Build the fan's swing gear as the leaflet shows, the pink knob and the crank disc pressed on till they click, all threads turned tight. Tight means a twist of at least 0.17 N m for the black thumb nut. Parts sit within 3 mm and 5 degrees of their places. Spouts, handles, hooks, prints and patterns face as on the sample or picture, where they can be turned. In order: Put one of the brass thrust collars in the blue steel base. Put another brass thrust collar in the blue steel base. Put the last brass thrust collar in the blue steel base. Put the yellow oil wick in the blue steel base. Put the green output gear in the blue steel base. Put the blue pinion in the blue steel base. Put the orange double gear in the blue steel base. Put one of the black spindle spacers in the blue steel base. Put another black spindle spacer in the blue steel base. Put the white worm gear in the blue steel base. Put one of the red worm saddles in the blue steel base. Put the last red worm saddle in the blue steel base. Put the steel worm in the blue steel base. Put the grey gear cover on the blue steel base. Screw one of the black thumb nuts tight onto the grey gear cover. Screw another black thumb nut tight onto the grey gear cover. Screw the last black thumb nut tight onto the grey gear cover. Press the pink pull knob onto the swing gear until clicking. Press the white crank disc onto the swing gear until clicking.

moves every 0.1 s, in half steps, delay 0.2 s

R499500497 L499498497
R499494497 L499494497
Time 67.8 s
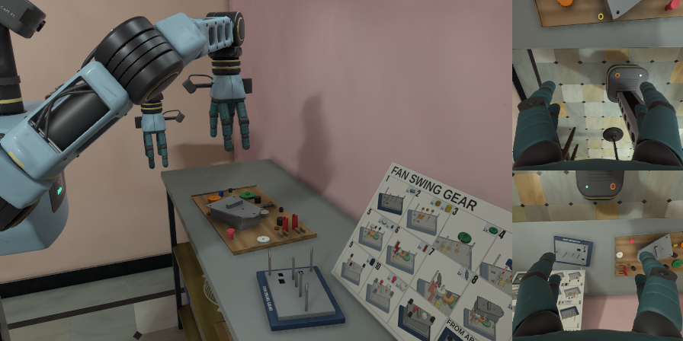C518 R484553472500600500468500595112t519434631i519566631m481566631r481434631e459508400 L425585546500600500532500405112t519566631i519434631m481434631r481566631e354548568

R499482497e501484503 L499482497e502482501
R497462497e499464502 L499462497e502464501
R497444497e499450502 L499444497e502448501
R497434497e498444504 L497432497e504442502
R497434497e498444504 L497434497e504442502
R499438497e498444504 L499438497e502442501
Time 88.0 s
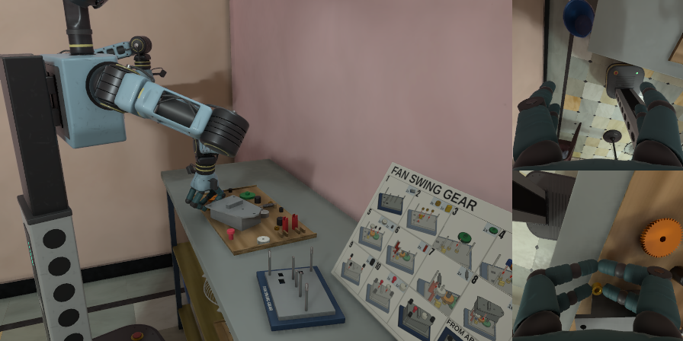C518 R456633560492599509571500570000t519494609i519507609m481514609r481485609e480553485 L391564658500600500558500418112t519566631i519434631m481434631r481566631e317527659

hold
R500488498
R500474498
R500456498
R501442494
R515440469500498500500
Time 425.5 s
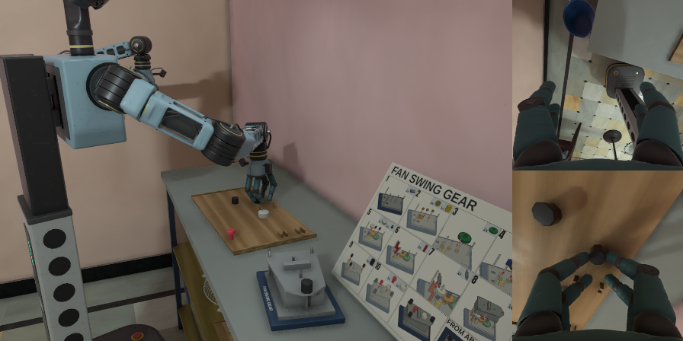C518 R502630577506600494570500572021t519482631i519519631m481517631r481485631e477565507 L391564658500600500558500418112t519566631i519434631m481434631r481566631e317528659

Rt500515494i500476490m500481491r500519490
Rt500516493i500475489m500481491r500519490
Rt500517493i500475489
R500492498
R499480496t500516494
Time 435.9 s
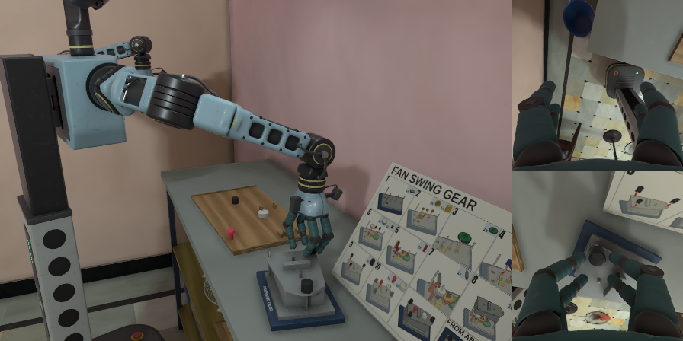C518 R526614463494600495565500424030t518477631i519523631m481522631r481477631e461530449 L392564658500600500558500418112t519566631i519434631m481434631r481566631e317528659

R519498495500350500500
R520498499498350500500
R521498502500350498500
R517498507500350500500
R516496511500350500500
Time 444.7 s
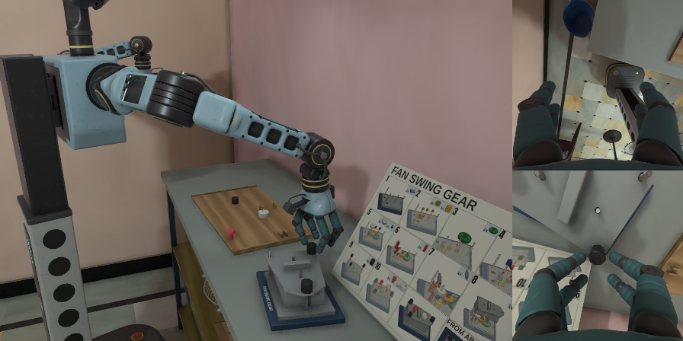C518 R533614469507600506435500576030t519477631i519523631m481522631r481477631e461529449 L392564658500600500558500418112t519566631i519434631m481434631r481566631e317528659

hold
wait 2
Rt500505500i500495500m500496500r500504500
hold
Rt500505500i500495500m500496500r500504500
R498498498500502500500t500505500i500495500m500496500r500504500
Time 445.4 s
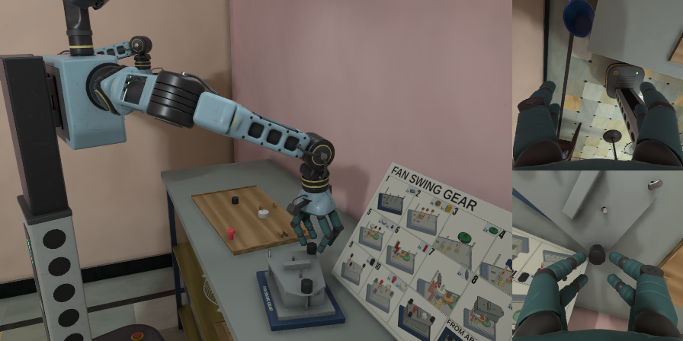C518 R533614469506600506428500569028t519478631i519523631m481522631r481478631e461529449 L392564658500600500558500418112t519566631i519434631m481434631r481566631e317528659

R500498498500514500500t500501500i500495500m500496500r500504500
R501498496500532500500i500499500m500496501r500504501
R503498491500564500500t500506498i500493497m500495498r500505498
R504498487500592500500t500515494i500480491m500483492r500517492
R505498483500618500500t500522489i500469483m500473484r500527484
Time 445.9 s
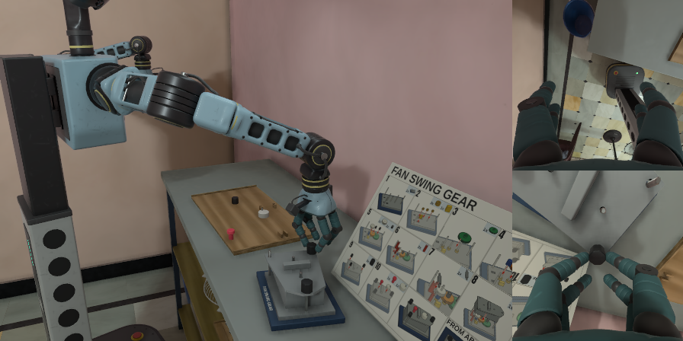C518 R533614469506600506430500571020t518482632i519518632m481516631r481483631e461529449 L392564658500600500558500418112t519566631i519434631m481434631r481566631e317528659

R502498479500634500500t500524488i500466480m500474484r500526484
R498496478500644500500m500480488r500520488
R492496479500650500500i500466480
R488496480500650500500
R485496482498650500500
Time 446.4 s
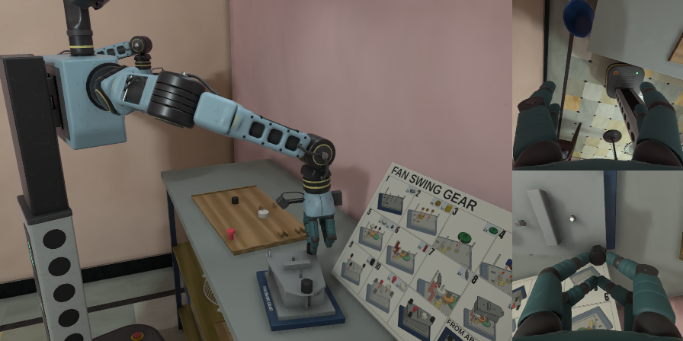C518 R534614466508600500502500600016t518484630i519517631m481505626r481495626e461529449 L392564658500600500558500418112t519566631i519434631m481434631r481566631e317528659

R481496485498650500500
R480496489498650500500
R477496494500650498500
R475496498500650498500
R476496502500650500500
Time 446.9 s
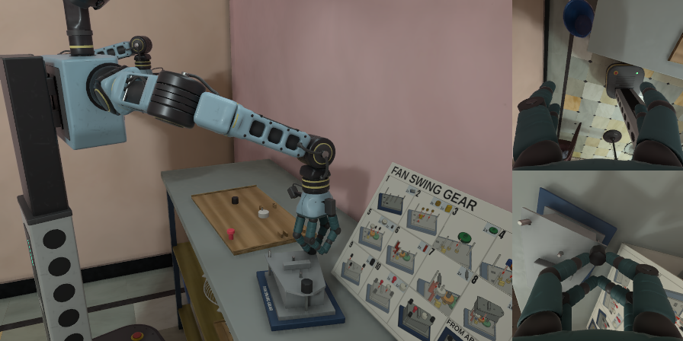C518 R532614462504600493587500549016t518484630i519517631m481505626r481495626e461529449 L392564658500600500558500418112t519566631i519434631m481434631r481566631e317528659

R477496506500650500500
R477496510500650500500
R480496514500650500500
R485496517502652500500
R487496520502650500500
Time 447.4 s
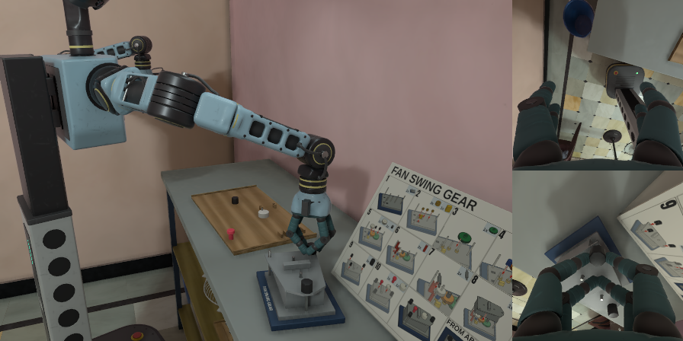C518 R527614462496600492587500451016t518484630i519516631m481505626r481495626e461529449 L392564658500600500558500418112t519566631i519434631m481434631r481566631e317528659

R492496522500650500500
R496496523500650500500
R502496522500650500500
R506496521500646498500
R507496517500626498500
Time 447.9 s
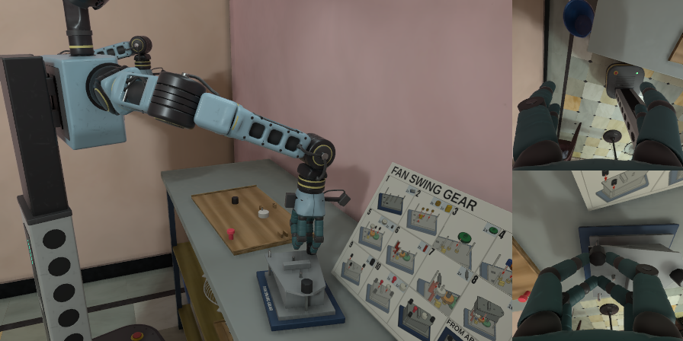C518 R525614465491600499513500401016t518484630i519516631m481505626r481495626e462529449 L392564658500600500558500418112t519566631i519434631m481434631r481566631e317528659

R506496513502600498500
R503496508502564500500
hold
R500496502500514500500
hold
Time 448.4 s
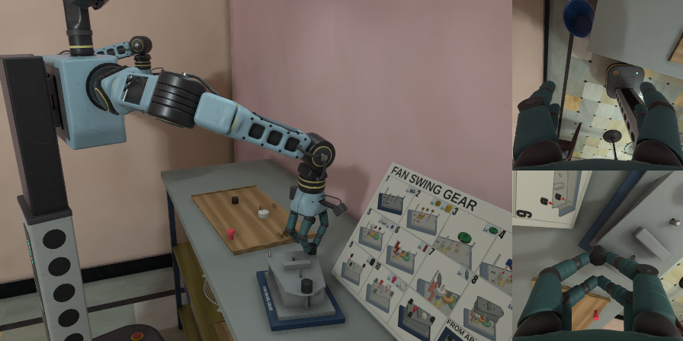C518 R527614469494600506429500430016t518484630i519517631m481505626r481495626e461529449 L392564658500600500558500418112t519566631i519434631m481434631r481566631e317528659

hold
R498496500
hold
Rt500512496i500481492m500490495r500510495
Rt499500500i500501500m500499500r500499500
R498496498500492498500t500498500i500502500m500502500r500498500
R495496497500478498500t500496500i500504500m500504500r500496500
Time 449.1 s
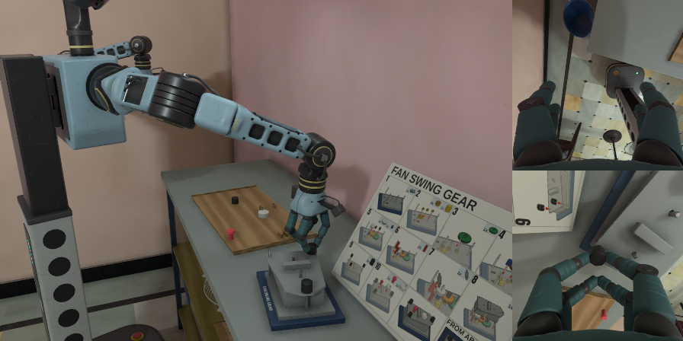C518 R527614469494600506425500434017t518484631i519517631m481505627r481494627e462529449 L392564658500600500558500418112t519566631i519434631m481434631r481566631e317528659

R493498493500452500500t501494499i500505499m500510501r500492501
R490498490500422500500t501495500i500505500m500512503r500489503
R489498486500394500500i500502500m500511503r500489503
R491498483500374500500m500508503r500492503
R495498481500360500500m500505502r500495502
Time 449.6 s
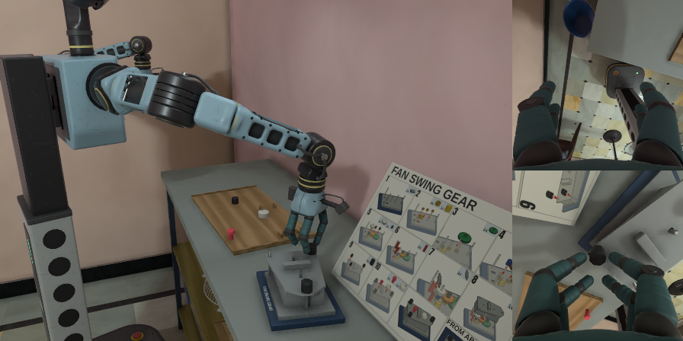C518 R526614468493600505446500416030t519477630i519523631m481516629r481485629e461529449 L391564658500600500558500418112t519566631i519434631m481434631r481566631e317528659

R498498478500354500500m500503501r500497501
R502500479500352500500m500502500
R506500479500350500500r500498500
R509498482500350500500m500501500
R514498485500350500500
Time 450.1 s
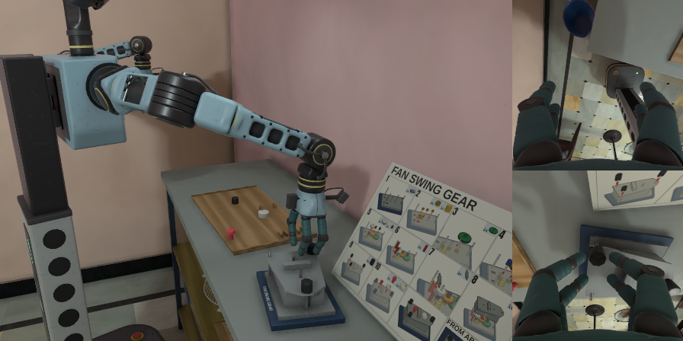C518 R526614464492600497538500408030t519477631i519523631m481522631r481478631e461529449 L392564658500600500558500418112t519566631i519434631m481434631r481566631e317528659

R516498489500350500500
R519498493500350500500
R520498497498350500500
R518498501500350500500
R517498507500350500500
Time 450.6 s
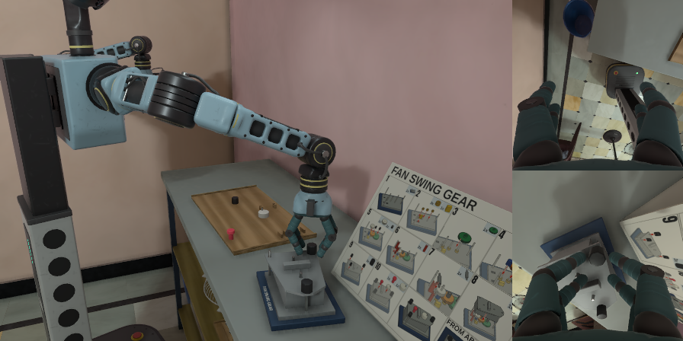C518 R529614461499600492599500486030t519477631i519523631m481523631r481477631e461529449 L392564658500600500558500418112t519566631i519434631m481434631r481566631e317528659

R516498509500350500500
R515498514500350498500
R513498516500350498500
R507498519500350498500
R504500522500350500500
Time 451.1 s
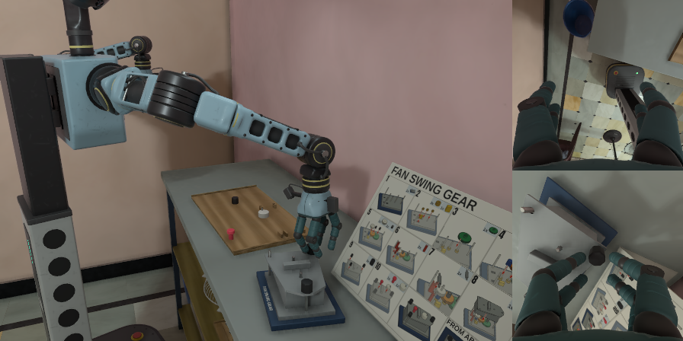C518 R533614463507600495563500578030t519477631i519523631m481523631r481477631e461529449 L392564658500600500558500418112t519566631i519434631m481434631r481566631e317528659

R498500523500352500500
R494500521500352500500
R491498518500364500500
R490498514500384500500
R492498510500418500500
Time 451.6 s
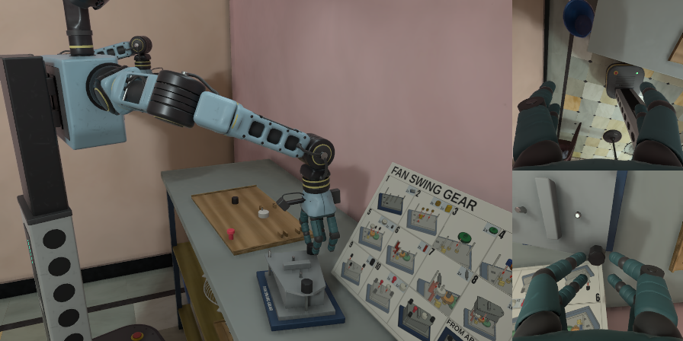C518 R534614467508600502476500597030t519477631i519523631m481523631r481477631e461529449 L392564658500600500558500418112t519566631i519434631m481434631r481566631e317528659

R495498505500452500500
R496498503
hold
hold
hold
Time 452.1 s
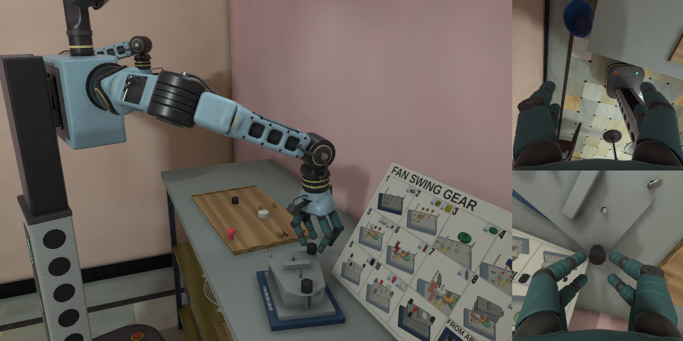C518 R533614469506600506428500569030t519477631i519523631m481523631r481477631e461529449 L392564658500600500558500418112t519566631i519434631m481434631r481566631e317528659

Rt500505500i500494500m500495500r500506500
Rt500510500i500490500r500510500
Rt500506500i500495500r500505500
R498498498500502498500t500499500i500495500m500495500r500505500
R498498498500514498500i500500499m500495500
R499498496500532500500t500505499i500493498m500495499r500506499
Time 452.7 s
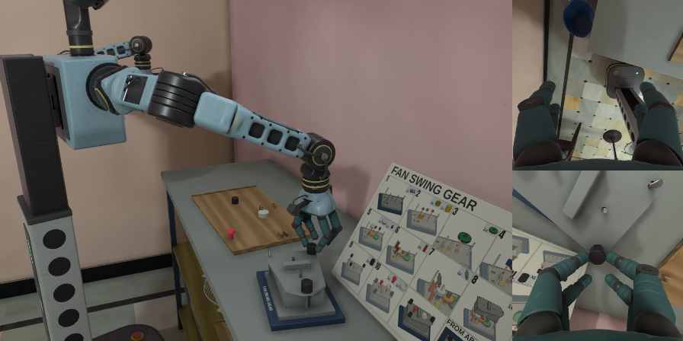C518 R533614469506600506428500569020t519482631i519518631m481518631r481484631e461529449 L392564658500600500558500418112t519566631i519434631m481434631r481566631e317528659

R503500491500562500500t500515495i500480492m500484493r500518492
R506500487500592500500t500522491i500469484m500474485r500528484
R505498483500618500500t500523489i500466481m500474484r500526483
R502498479500634500500t500523489i500465480r500521486
R498498478500644498500
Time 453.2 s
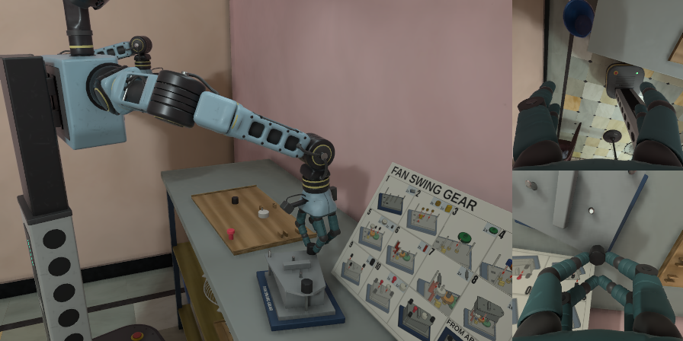C518 R534614468508600504457500590016t519484630i519516631m481506627r481496627e461529449 L392564658500600500558500418112t519566631i519434631m481434631r481566631e317528659

R494498479500648498500
R490498479500650498500
R487498482500650500500
R481498485500650500500
R480498487500650500500
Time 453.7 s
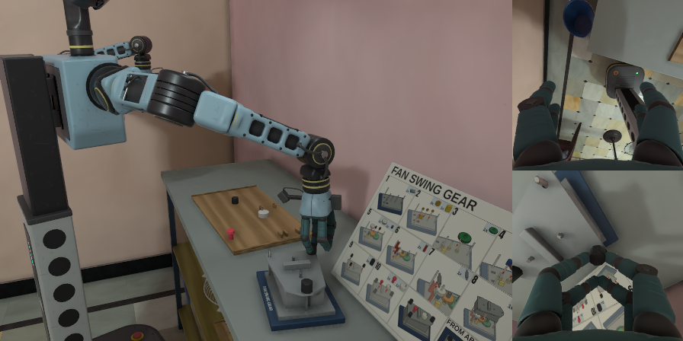C518 R534614463508600495551500586016t519484630i519516631m481506627r481496627e461528449 L392564658500600500558500418112t519566631i519434631m481434631r481566631e317528659

R476498492500650500500
R475498496500650500500
R476498502500650500500
R477498506500650500500
R477498510500650500500
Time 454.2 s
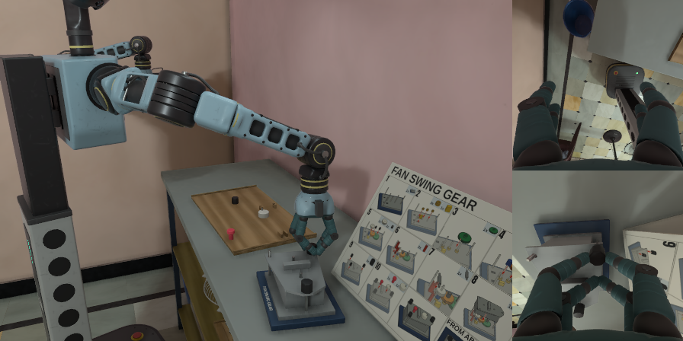C518 R530614461500600491600500500016t519484630i519516631m481506627r481496627e461529449 L392564658500600500558500418112t519566631i519434631m481434631r481566631e317528659

R480498514500650500500
R483498517500650500500
R487498520500650500500
R492498522500650500500
R496498523500650500500
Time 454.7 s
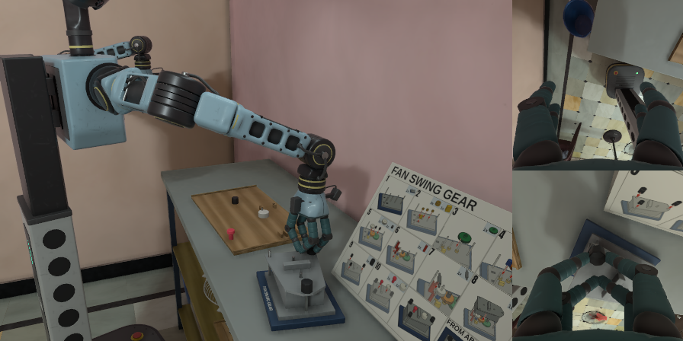C518 R526614463493600496551500414016t519484630i519516631m481506627r481496627e462529449 L392564658500600500558500418112t519566631i519434631m481434631r481566631e317528659

R500498522500650500500
R504498522500646500500
R507498517500626500500
R506498513500600500500
R506498509500564498500
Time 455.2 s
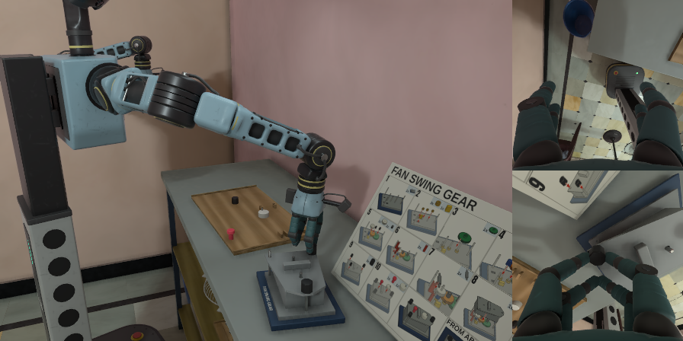C518 R526614468492600504454500411016t519484630i519516631m481506627r481496627e462529449 L391564658500600500558500418112t519566631i519434631m481434631r481566631e317528659

hold
hold
hold
R498498500
hold
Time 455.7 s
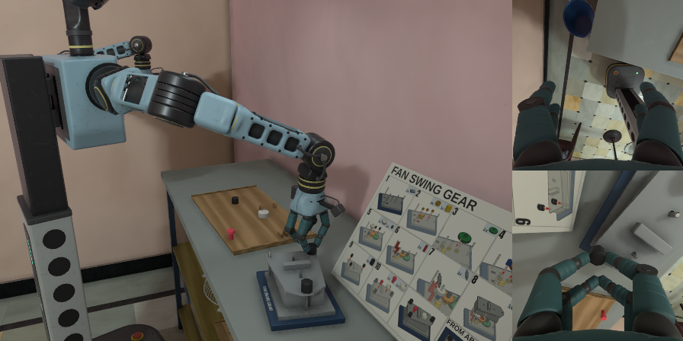C518 R527614469494600506425500434016t519484630i519516631m481506627r481496627e462529449 L391564658500600500558500418112t519566631i519434631m481434631r481566631e317528659

Rt500512496i500481492m500489494r500511494
R498498500502500500500t500501500i500501500m500499500r500499500
R498498500502492500500t500498500i500502500m500502500r500498500
R496498499500478500500t500496500i500504500m500504500r500496500
R493498493500452500500t500494499i500504499m500509501r500490501
R490498490500422500500t500494500i500504499m500511502r500488502
R489498486500394500500t500497501m500510503r500488503
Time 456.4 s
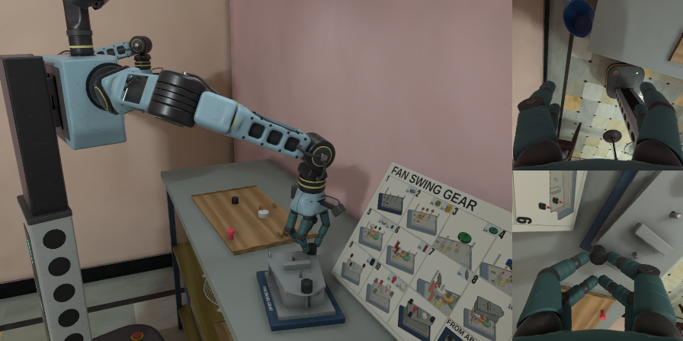C518 R527614469494600506427500431022t519482631i519520631m481509627r481493627e462529449 L392564658500600500558500418112t519566631i519434631m481434631r481566631e317528659

R491498481500372500500i500501501m500508503r500491503
R494498479500360500500i500500501
R498500478500354500500m500503501
R502500479500352500500
R507500481500350500500r500499500
